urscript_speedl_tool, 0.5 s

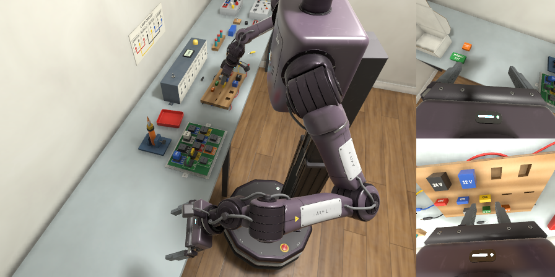R 63 984 1227, -26 96 11, -40 0 -92, 43. L -110 728 274, -75 66 2, 3 0 100, 110. Base. Camera 1051, -2 77 64, 100 3 0

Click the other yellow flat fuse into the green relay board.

speedl(in_tool([0.016, 0.000, 0.052, 0.00, 0.00, 0.00]), a=5) # right
rq_move(156) # right
speedl(in_tool([0.000, 0.000, 0.000, 0.00, 0.00, 0.00]), a=5) # left
rq_move(0) # left
set_base([0.000, 0.000, 0.000])
